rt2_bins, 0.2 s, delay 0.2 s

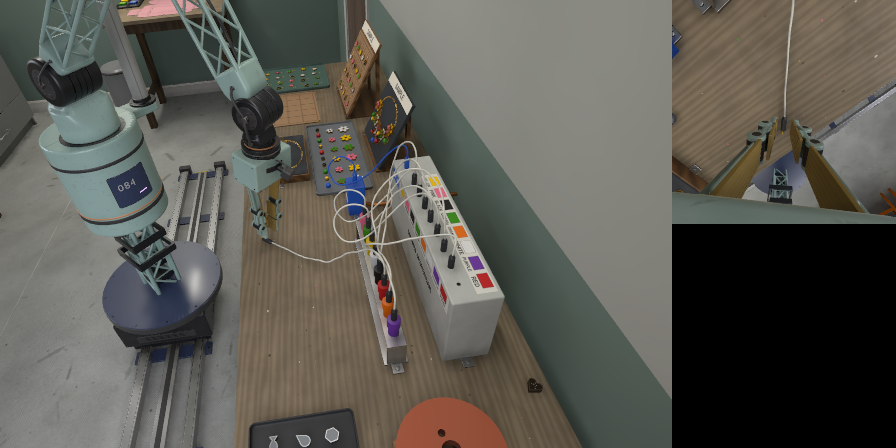R 694 90 64, -9 -6 -99, 1 -100 6, 26. Camera 1434 -450 844, -51 55 -66, 77 63 -7

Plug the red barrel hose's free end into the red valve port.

0 128 128 128 128 128 128 217
